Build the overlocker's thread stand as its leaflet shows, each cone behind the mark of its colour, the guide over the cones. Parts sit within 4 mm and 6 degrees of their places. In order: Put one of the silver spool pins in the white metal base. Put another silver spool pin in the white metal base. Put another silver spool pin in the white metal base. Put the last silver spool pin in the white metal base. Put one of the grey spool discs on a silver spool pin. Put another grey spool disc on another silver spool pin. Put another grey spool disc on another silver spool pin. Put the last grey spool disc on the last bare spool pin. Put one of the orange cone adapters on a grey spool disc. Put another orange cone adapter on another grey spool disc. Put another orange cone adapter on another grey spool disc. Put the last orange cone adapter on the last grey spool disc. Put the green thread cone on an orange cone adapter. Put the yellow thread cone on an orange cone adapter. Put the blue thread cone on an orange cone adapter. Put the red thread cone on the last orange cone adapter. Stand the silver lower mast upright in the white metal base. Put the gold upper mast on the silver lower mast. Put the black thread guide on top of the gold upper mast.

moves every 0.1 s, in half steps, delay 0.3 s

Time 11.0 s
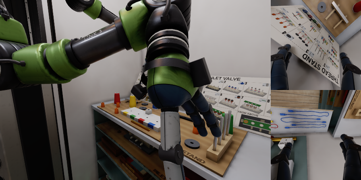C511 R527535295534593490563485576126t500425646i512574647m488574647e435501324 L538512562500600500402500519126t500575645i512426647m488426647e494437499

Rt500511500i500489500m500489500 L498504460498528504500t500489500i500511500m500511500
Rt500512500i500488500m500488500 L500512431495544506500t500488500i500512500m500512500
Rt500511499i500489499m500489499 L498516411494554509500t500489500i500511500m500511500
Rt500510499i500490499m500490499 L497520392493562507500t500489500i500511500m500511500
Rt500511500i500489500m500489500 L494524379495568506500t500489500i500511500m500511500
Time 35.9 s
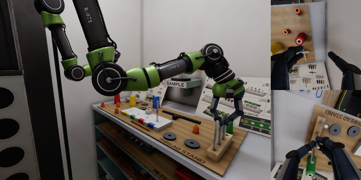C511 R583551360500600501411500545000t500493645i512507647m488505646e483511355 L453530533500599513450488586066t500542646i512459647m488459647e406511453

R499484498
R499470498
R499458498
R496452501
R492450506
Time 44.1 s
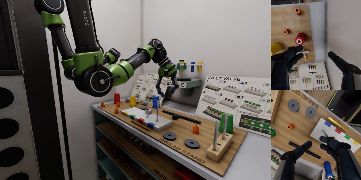C511 R546536409500600499402500521019t500482645i512518646m488518646e469513359 L453530533500599513450489586066t500542646i512459647m488459647e406511453

R632496389
R627498392
R619500398
R600506414
R578514430
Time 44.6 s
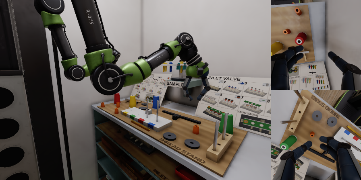C511 R572535387499600500402499521019t500482645i512518646m488518646e481511360 L453530533500599513450489586066t500542646i512459647m488459647e406511453

R551526454
R529534472
R512530486
hold
hold
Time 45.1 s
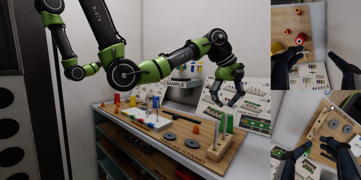C511 R591538370499600500402499521019t500482645i512518646m488518646e493508358 L453530533500599513450488586066t500542646i512459647m488459647e406511453

hold
hold
hold
hold
R498498501
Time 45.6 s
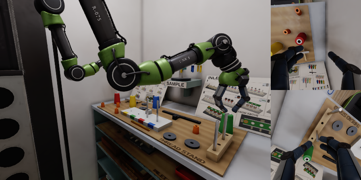C511 R593542368500600500402500521019t500482645i512518646m488518646e493508358 L453530533500599513450488586066t500542646i512459647m488459647e406511453

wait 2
R497508502
R497520502
R497534502
R498540501
R497538500
R499530498
R497520500
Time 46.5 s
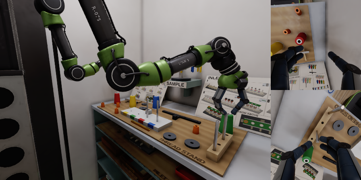C511 R593545369500600500402500521019t500482645i512518646m488518646e492508358 L453530533500599513450488586066t500542646i512459647m488459647e406511453

hold
R497502500
hold
hold
R499500498t500505500i500496500m500496500
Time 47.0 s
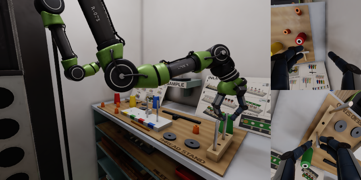C511 R593550369500600500402500521019t500482645i512518646m488518646e491509357 L453530533500599513450488586066t500542646i512459647m488459647e406511453

hold
Rt500505500i500496500m500496500
R499500498t500505500i500496500m500496500
Rt500505500i500496500m500496500
Rt500505500i500496500m500496500
R497498500t500505500i500496500m500495500
Rt500505500i500496500m500495500
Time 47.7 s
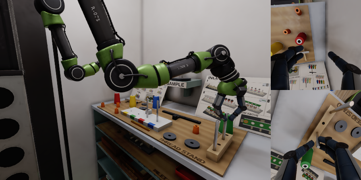C511 R593550369500600500402500521008t500488645i512513646m488513646e491509357 L453530533500599513450488586066t500542646i512459647m488459647e406511453

Ri500496500m500495500
Rt500499500i500495500m500495500
Rt500502499i500499499m500499499
Rt500505497i500497498m500497498
Rt500508497i500497498m500497498
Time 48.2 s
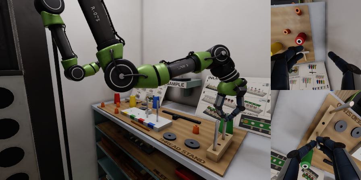C511 R593550369500600500402500521000t500493646i512509647m488507647e491509357 L453530533500599513450488586066t500542646i512459647m488459647e406511453

R497496500
R497484500
R497470500
R499458498
R497452500
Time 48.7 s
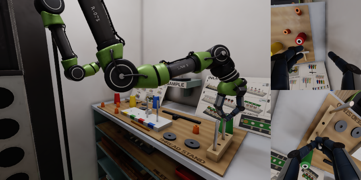C511 R593550369500600500402500521000t500497644i512507646m488506646e491509357 L453530533500599513450488586066t500542646i512459647m488459647e406511453

R492452503
R484454512
R467460529500498500500
R447468546500496500500
R421476569502494499500
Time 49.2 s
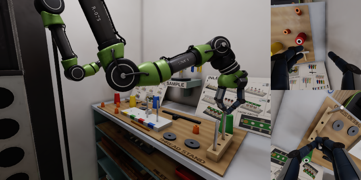C511 R592543369500600500402500521000t500497644i512506646m488506646e492508358 L453530533500599513450488586066t500542646i512459647m488459647e406511453

R401482585502492499500
R389486599502492499500
R381490605502490499500
R377492607502490499500
R377496607502490499500
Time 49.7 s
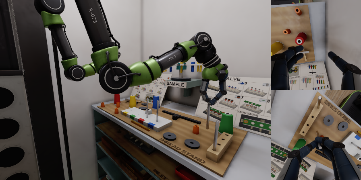C511 R580537381501600501402501517000t500497644i512506646m488506646e486510359 L453530533500599513450488586066t500542646i512459647m488459647e406511453

R379496609502490499500
R379498609502490499500
R379496609502488499500
R379498609501488502500
R379498609501490502500
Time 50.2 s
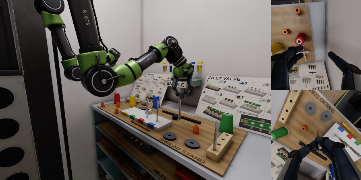C511 R557536403503600501401503511000t500497644i512506646m488506646e472513359 L453530533500599513450488586066t500542646i512459647m488459647e406511453

R377498610501490502500
R376498608501490502500
R376498608500490503500
R376500606501492504500
R376500606501492504500
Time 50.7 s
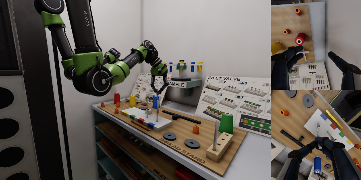C511 R534536426503600501400503503000t500497644i512506646m488506646e467513360 L453530533500599513450488586066t500542646i512459647m488459647e406511453

R380502600499492506500
R387504593
R404510579498494504500
R424516562
R449526542500496503500
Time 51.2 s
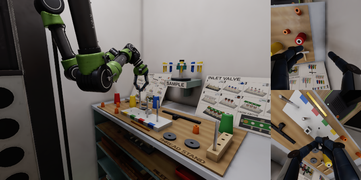C511 R510536447502600501400502498000t500497644i512506646m488506646e467512368 L453530533500599513450488586066t500542646i512459647m488459647e406511453

R467532523
R484528509
hold
R497506500
hold
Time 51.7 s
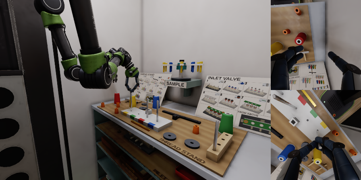C511 R498541458500600500400500495000t500497644i512506646m488506646e466511376 L453530533500599513450489586066t500542646i512459647m488459647e406511453

hold
hold
hold
hold
hold
R501498494
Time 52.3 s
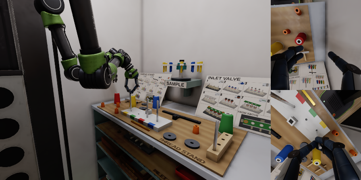C511 R497542459500600500400500495000t500497644i512506646m488506646e465511376 L453530533500599513450489586066t500542646i512459647m488459647e406511453

hold
R501500494
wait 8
R500500497
R503502498
R503506498
R503508498
R500508497
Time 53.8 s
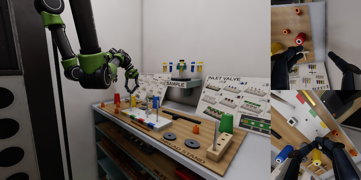C511 R497542458500600500400500495000t500497644i512506646m488506646e465511375 L453530533500599513450489586066t500542646i512459647m488459647e406511453

R500508497
R498508497
R498510497
R499512498
R500516497
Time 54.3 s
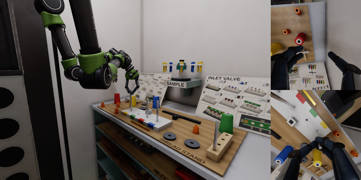C511 R498544458500600500400500495000t500497644i512506646m488506646e465511375 L453530533500599513450489586066t500542646i512459647m488459647e406511453

R503522498501500502500
R503526498501500504500
R503522498
hold
hold
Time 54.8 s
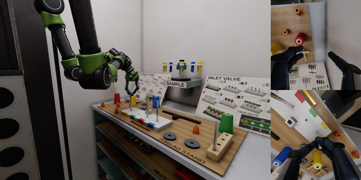C511 R498547458500600500400500495000t500497644i512506646m488506646e465511374 L453530533500599513450489586066t500542646i512459647m488459647e406511453

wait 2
R498498497t500501499i500499499m500498499
R496498498t500494500i500504500m500504500
R495498496t500487501i500509501m500510501
R495498496t500486501i500511501m500511501
R495498496t500489501i500510501m500510501
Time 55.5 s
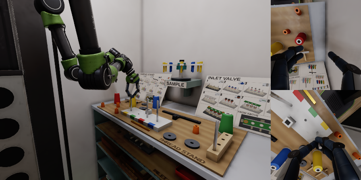C511 R498550458498600500400498495000t500497644i512506646m488506646e466511374 L453530533500599513450489586066t500542646i512459647m488459647e406511453

R493498497i500508501m500508500
R493498497i500506501m500507500
R493496497i500502500m500502500
R495482496i500499500m500499500
R498464497i500498500m500497500
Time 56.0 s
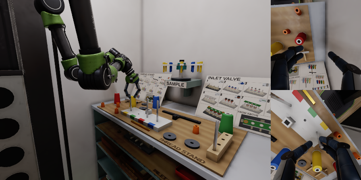C511 R497550458498600500400498495019t500482645i512518646m488517647e465511374 L453530533500599513450489586066t500542646i512459647m488459647e406511453

R503452493i500498500
R508448487
R521456470
R534464451500502500500
R556474423500504500500
